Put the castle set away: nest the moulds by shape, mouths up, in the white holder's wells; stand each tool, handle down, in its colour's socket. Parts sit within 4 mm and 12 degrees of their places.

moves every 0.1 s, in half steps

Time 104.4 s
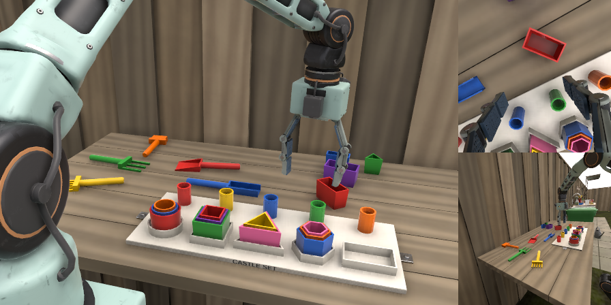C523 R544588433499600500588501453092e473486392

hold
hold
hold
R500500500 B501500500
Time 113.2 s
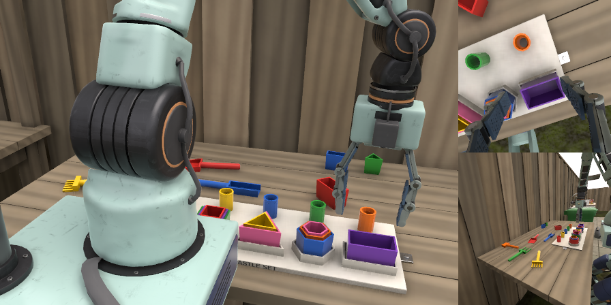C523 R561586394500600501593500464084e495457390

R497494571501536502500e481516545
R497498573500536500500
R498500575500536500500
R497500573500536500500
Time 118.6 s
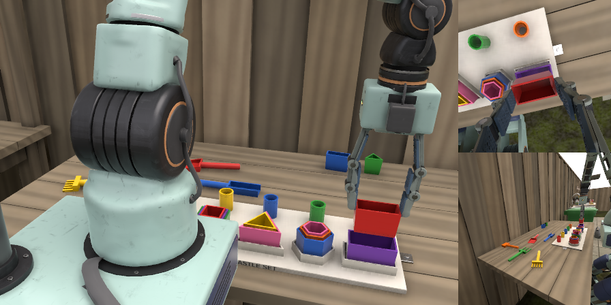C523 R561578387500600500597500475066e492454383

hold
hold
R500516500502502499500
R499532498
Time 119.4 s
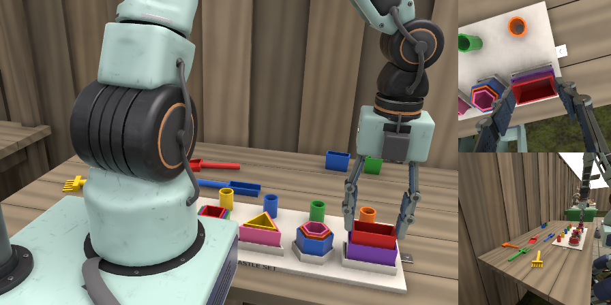C523 R561589387500600500596500474066e498457389

R500528500
R500518500
R500510500
R500504500500500500510
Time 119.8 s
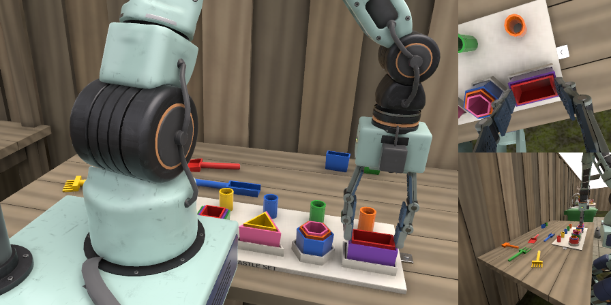C523 R561592387500600500596500474066e500459391

R498502501500500500506
hold
hold
hold
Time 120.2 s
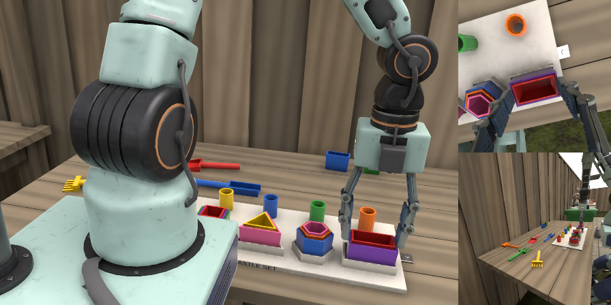C523 R561593387500600500597500474072e500459391

hold
R501482502e487496499
R502464508500500500503
R503462534500500500503
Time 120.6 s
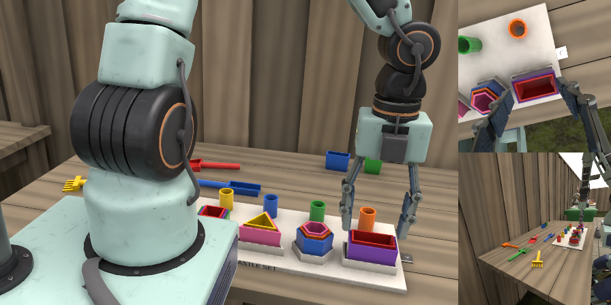C523 R561588389500600501596500474075e497458390

R507472564501502502500
R512484592
R515494608498504501500
R514500612e495530559
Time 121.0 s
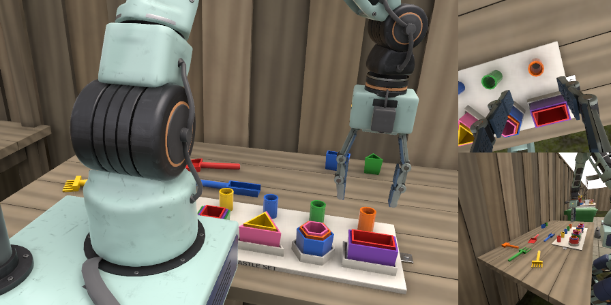C523 R564585409500600499596500471075e495460397

R514500612502504499500e497532559
R512500613502504499500e498534554
R512500613502504499500e501538551
R514500612502504499500e503542551
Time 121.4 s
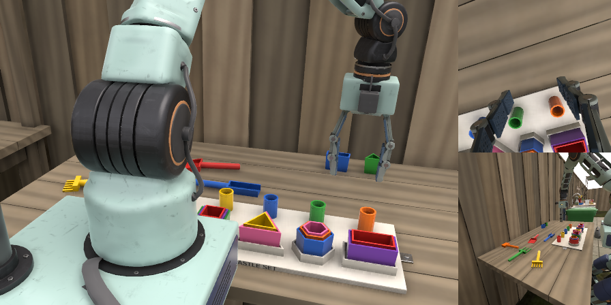C523 R566585434500600500595500469075e495468410

R514500612502504499500
R514500614
R514500612502504499500
R514500612502504499500
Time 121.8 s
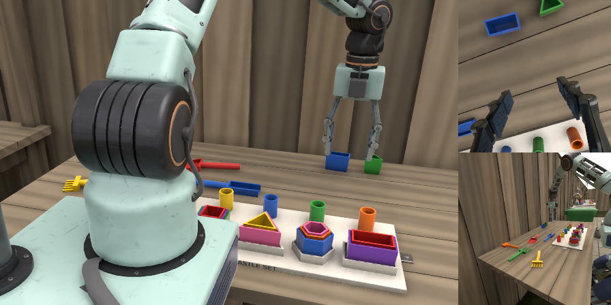C523 R569585459499600500594500466075e497479420

R515500610502504499500
R515504608e524566543
R515508600502502499500
R510518574
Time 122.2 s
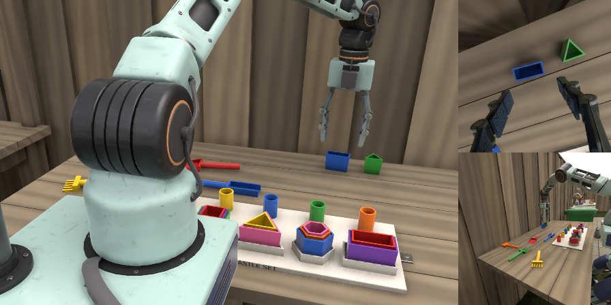C523 R572586481499600499593500464075e503493430

R508522544
R503514520
hold
hold
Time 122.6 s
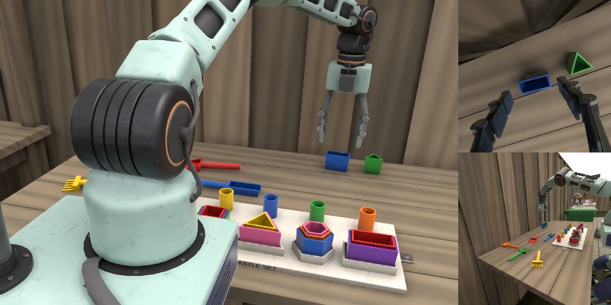C523 R572589485499600500593501464075e505499432

hold
R500512500499500498500
R500526500
R500532500
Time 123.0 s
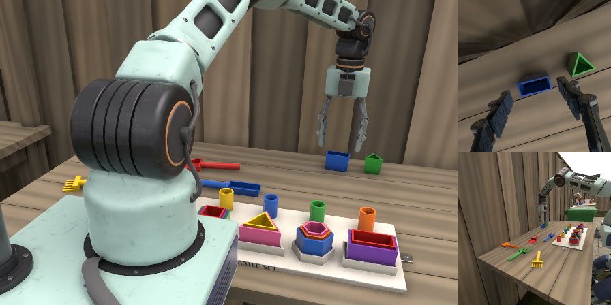C523 R572592485500600500593500464075e505499432

R499528498
R500520500
R500512500
R500506500
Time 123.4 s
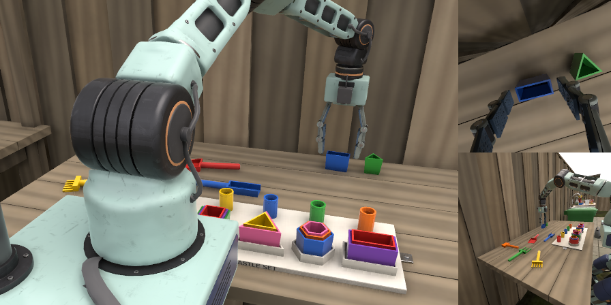C523 R572596485500600500593500464075e505501433

hold
hold
R500500500500500500479
hold
hold
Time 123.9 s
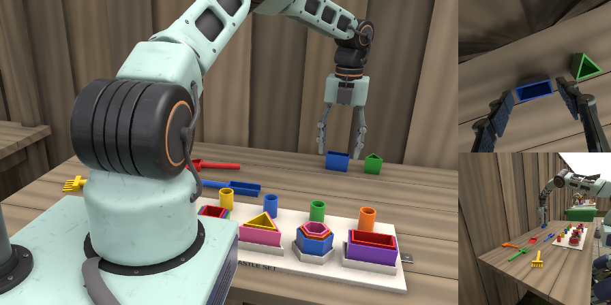C523 R572596485500600500593500464067e505501433

hold
hold
R500500500500500500495
R500500500500500500495
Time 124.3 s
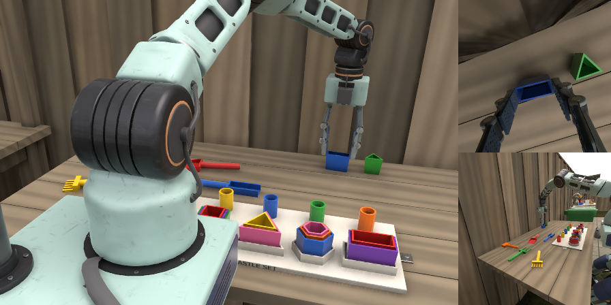C523 R572596485500600500593500464057e505501433

hold
hold
R500478500
R499454498
R499428488
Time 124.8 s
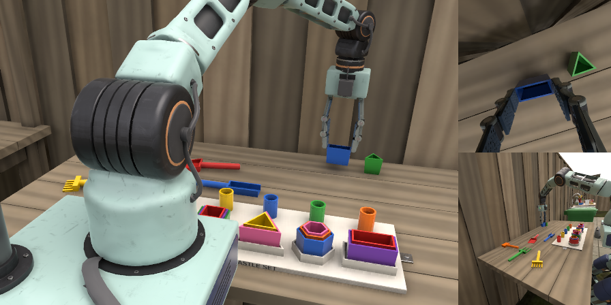C523 R572590484500600500593500464057e505499432

R497418472500498500500
R494424446e474440472
R490442424500498500500e466434466
R489466406498496501500e468432459
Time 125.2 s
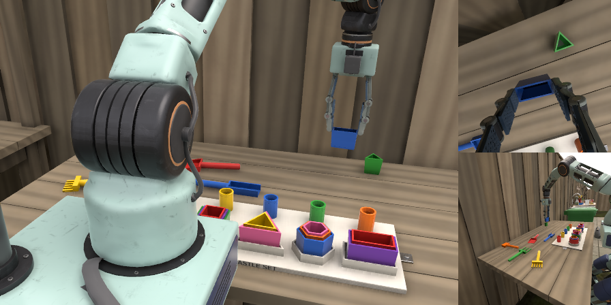C523 R571576474501600501594500465057e499485425

R488482395e473436455
R487492392499496502500e477442452
R485498390e479448452
R487500392498496501500
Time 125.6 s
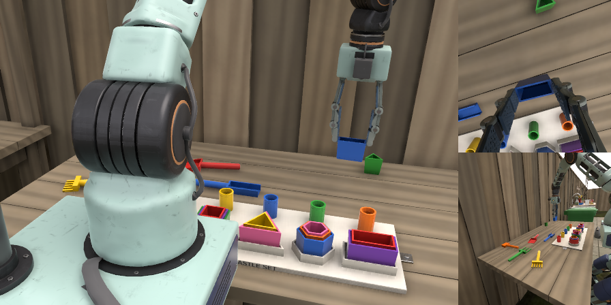C523 R568574448500600501595500468057e494472415

R487502392
R487500392498496501500
R487500392
R487500392498496501500e492468448
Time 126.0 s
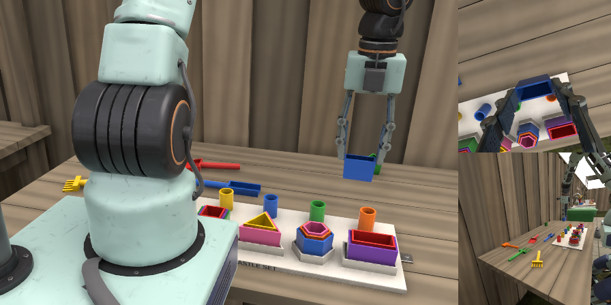C523 R565574424500600501596500471057e492462402

R487500392e493470450
R488500394498496501500e496472445
R488500394e497476445
R488504395498498501500e499480449
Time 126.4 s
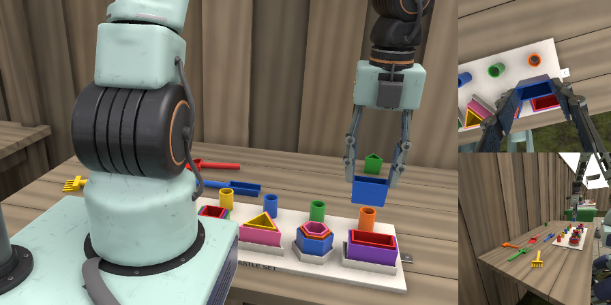C523 R563574401500600501596500473057e490456390

R489510406e501484458
R492518432e506494478
R495522460e509502495
R497514482e507504504
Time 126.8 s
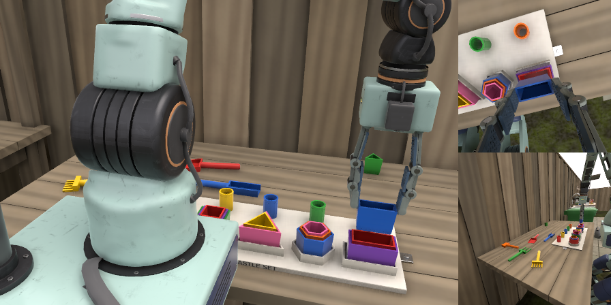C523 R561578388500600500596500474057e491454383

R501504496500498500500
hold
R501500502500500500500
hold
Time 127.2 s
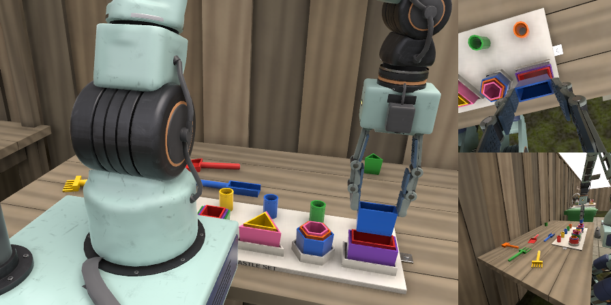C523 R561578388500600500597500474057e491454384

R500500500
R502502499
R502514499
R502528499
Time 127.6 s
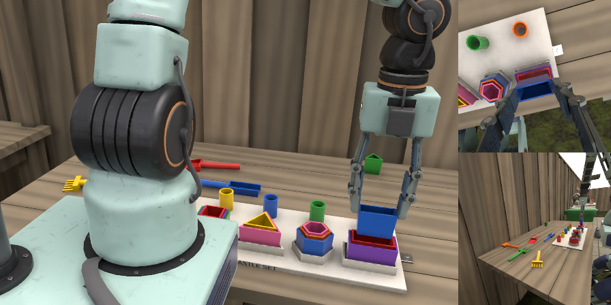C523 R561580387500600500597500474057e492454385

R500536500
R500538500
R500536500
R500534500
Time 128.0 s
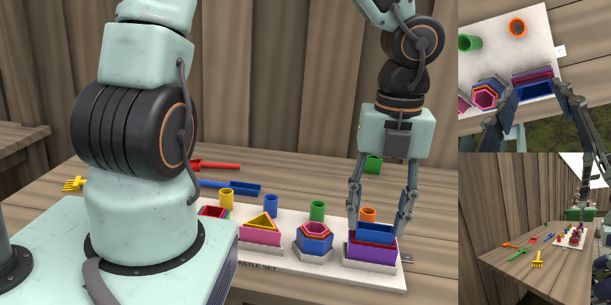C523 R561587387500600500597500474057e497457389

R500526500
R500518500
hold
R500504500500500500510
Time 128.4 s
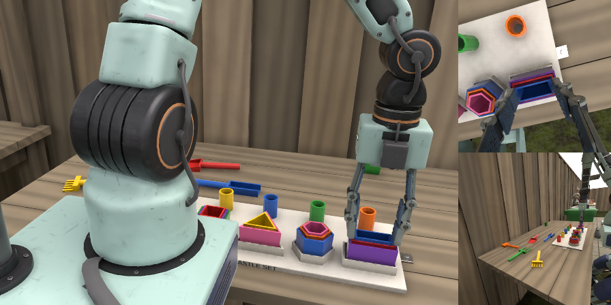C523 R561591387500600500597500474057e499459391

R500502500500500500506
hold
hold
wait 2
R501482502
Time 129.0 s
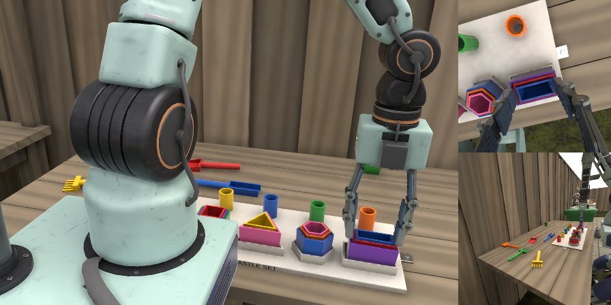C523 R561591387500600500597500474063e499459391

R503464510500500500490
R512466536500498500500
R522476565500494500500
R530488589500488500500e502522545
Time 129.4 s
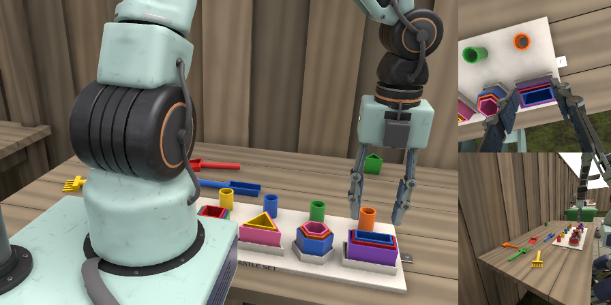C523 R563585393500600500597500475053e496458392

R533496601500484500500
R535500607500482500500
R535500607500480500500
R535500607502480499500
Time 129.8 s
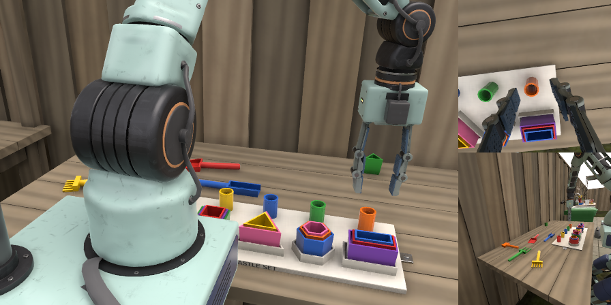C523 R571584418500600499599500489053e499465403

R537500606502480499500e521542548
R537500606502480499500e523546548
R535500607502480499500e527548545
R537500606502482499500
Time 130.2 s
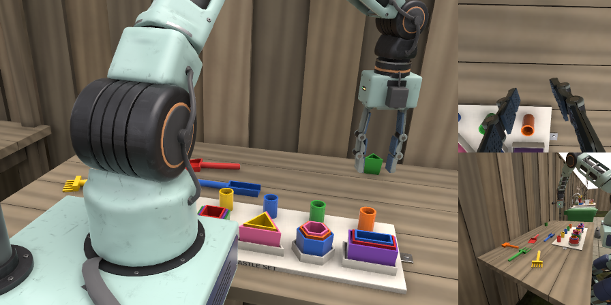C523 R579584441499600499600501504053e505475414

R538500608502482499500
R538500608501480498500
R537500606501480498500
R536504602502484499500
